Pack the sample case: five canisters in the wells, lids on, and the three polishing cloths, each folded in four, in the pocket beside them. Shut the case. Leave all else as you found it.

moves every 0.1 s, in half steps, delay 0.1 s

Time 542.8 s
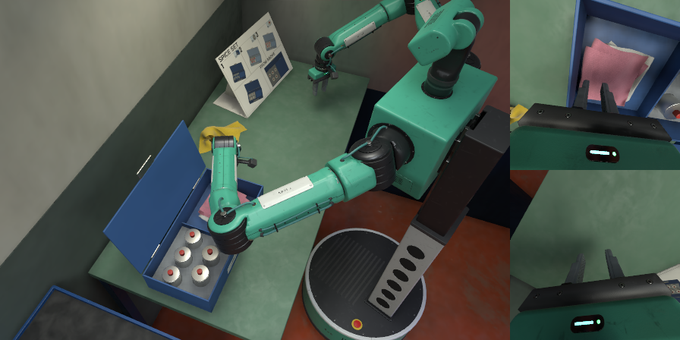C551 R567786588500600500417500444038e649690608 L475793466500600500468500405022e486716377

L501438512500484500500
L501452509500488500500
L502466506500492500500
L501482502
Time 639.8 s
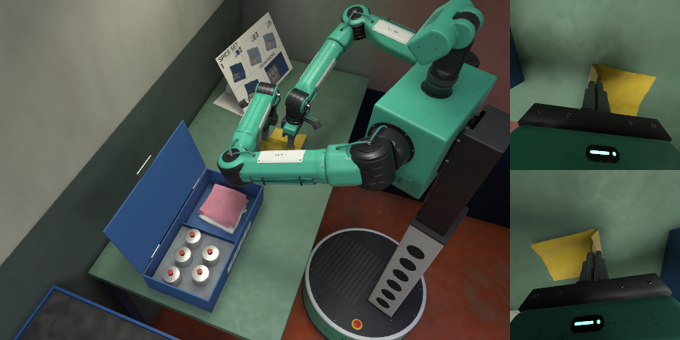C551 R533791516493599492461490408004e593701584 L509792527498600490539510591003e487733441

L504496502
hold
hold
hold
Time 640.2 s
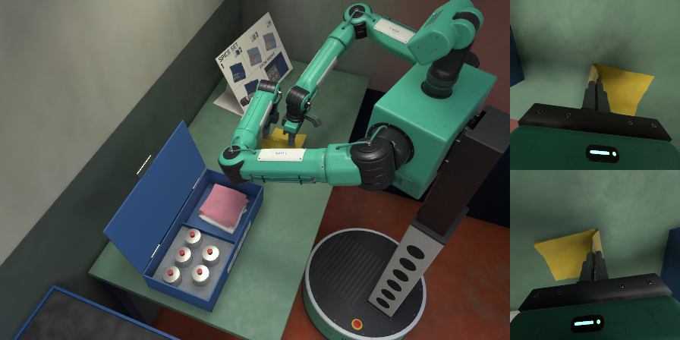C551 R533791517493599492461490408004e595701586 L509791528498599490539511591003e488733444

hold
R502500499 L502500499
L499500498
hold
R502498499
R502498499
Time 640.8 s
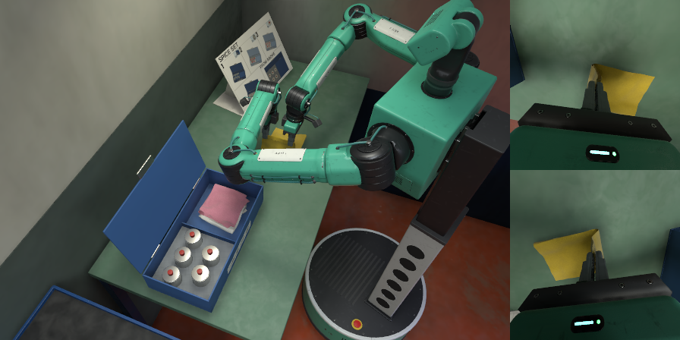C551 R533791517493599492461490408004e595701586 L509791528498599490539511591003e488733444

hold
R504498502 L504498502
R509500509498500501500 L509500509498498501500
R513504518495500503500 L513504518494498502500
R519506531492498506500 L519506531491498504500
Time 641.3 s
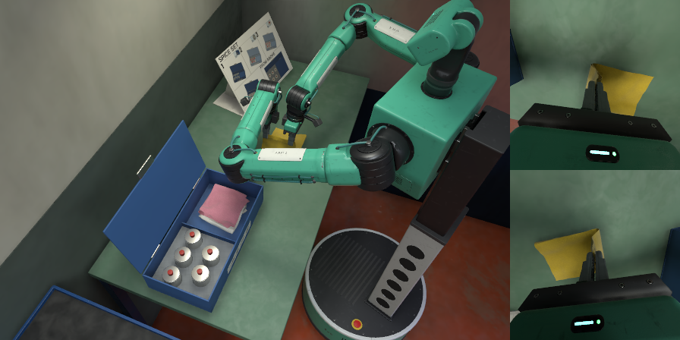C551 R533791517493599491461489408004e596701586 L509792529498599489539511592003e488733445

R525508539489496505500 L523508540490496507500
R526510540489496505500 L525510541490496507500
R524512537489498505500 L521512537489498505500
R518516532491498504500 L518516532491500504500
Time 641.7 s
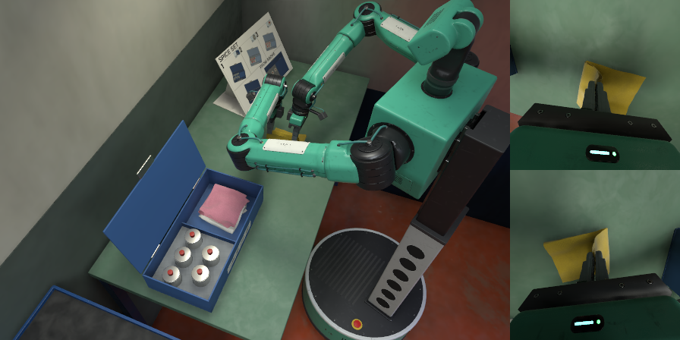C551 R538793525489598484464481409004e606703594 L513794536495598482536519591003e493733457

R514520527491500504500e539514521 L512520528491500504500
R513524525489500505500 L511522526489500505500
R513524525489500505500 L511522526490500507500
R514524527488500504500 L511522526492500506500
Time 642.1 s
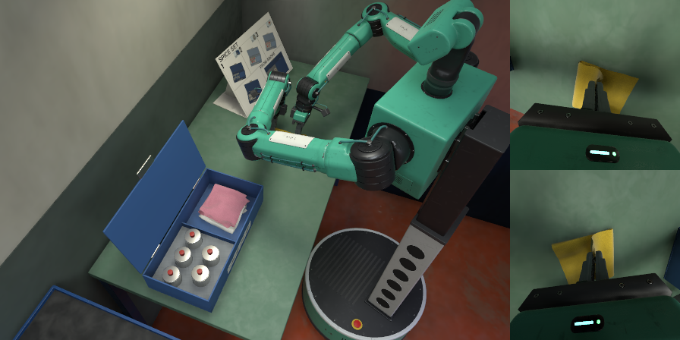C551 R541799533485596475465472411004e616707599 L517799544491596472535529589003e500734468

R514522527490500503500 L510520525491500504500
R512522524491500504500 L511522522489500505500
R511520519491500504500 L509520520491500504500
R508518519492500503500 L508518519493500505500
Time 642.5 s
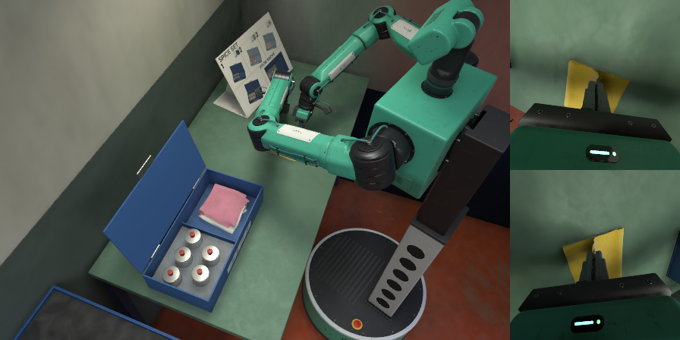C551 R543804539482593468466463413004e624712602 L519804550488593465534537587003e509735478

R506516513492500503500 L506516515493500505500
R505516511492500503500 L504516512493500505500
R505516511492500503500 L505514511495500503500
R508516511494500502500 L505514511495500503500
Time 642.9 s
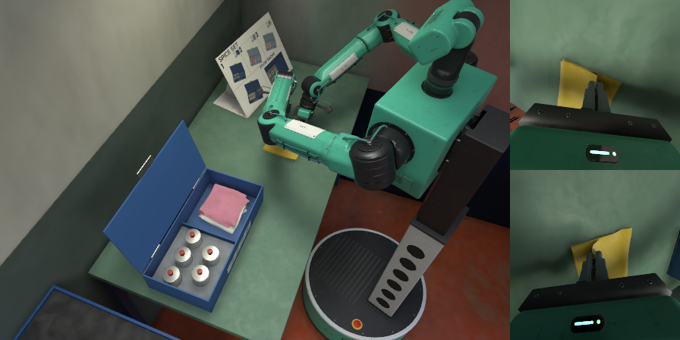C551 R544807542481591463467458415004e629716603 L520808553486591460532542585003e517736485

R507514510495500503500 L505514511494502502500
R505510507495500503500 L505510507494500502500
R504506502 L502506503497500502500
R502502499
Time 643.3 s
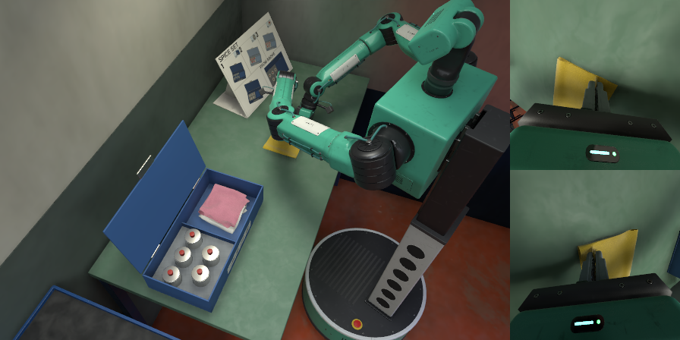C551 R546811545478588458468453417004e633720603 L522811556485588456532547582003e524736491

hold
R500498497499500498500
hold
hold
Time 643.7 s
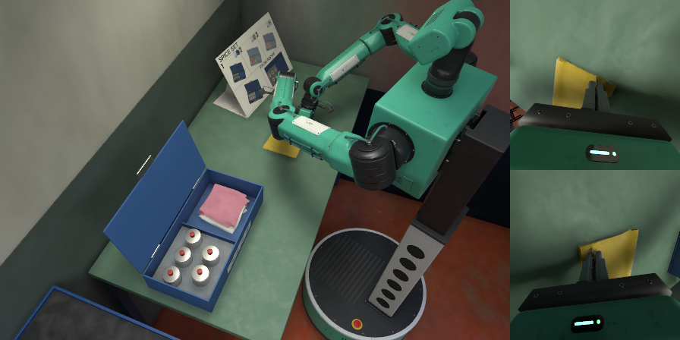C551 R546811545479588458468453418004e634720603 L521812556484588456532547582003e525736491

R502500496502500499534 L500498497502500499535
hold
R499498496504500499500 L499498496504500499500
R499496498506500498500 L502498496506500498500
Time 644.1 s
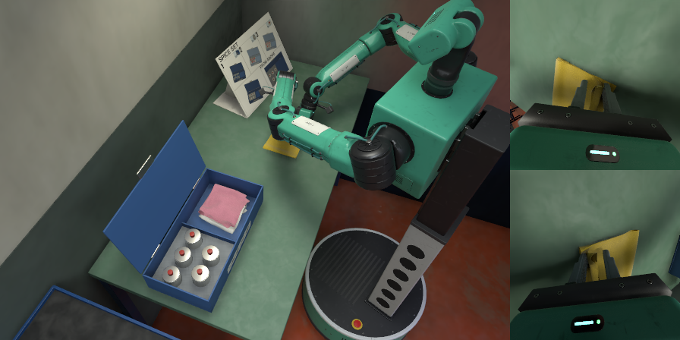C551 R546811545479589459468454417038e633720603 L521811556485589456532546583036e525736491

R500498497506500498500
R500498497506500498500 L501500494503500498500
R500498497506500498500 L502500496506500498500
R500496497506500498500 L499498496506500498500
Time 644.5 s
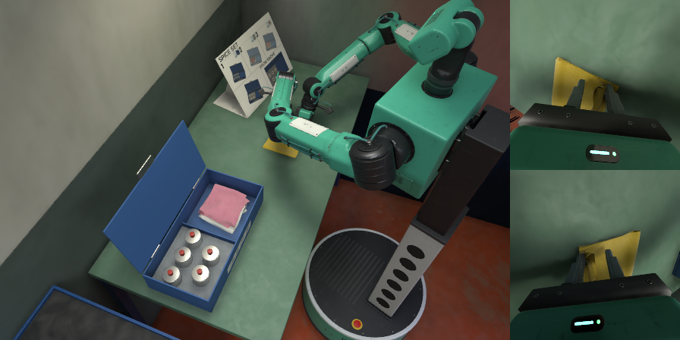C551 R546811545480590462467458416038e632719603 L521812556486590459532543584038e522737489

L499498496505500497500
R500498497506500498500 L500498497505500497500
L502498496506500498500
R500498497505500497500 L499498496506500498500
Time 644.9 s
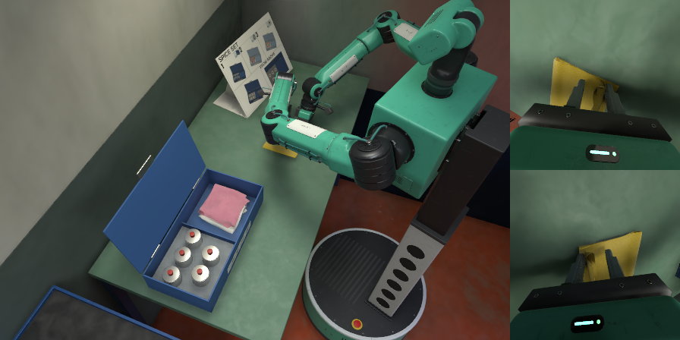C551 R546811545482592466467462414038e630717603 L521812556488592464534538586038e519737487

R500498497505500497500 L499498496506500498500
R498498497506500498500 L500498497506500498500
R500498497506500498500 L500498497
R500498497506500498500e482490496 L500496497503500498500
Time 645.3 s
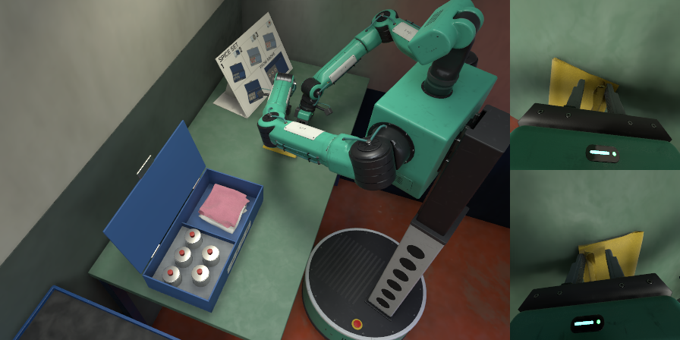C551 R546811545483594470466466413038e628716602 L521812556489594467534534588038e517737484

R500498497506500498500 L500496497506500498500
R499498496506500498500 L499498496506500498500
L502498496505500497500
R502498496506500498500 L500498497505500497500
